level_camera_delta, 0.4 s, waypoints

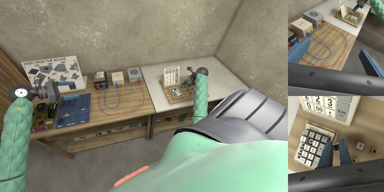R 355 753 764, -36 87 34, 69 0 72, 15. L -401 502 462, 74 42 53, 58 1 -82, 110. Base. Camera 839, 0 77 64, 100 0 0

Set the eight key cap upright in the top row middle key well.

R435503472500557500495 L500500500500500500500 B500500500
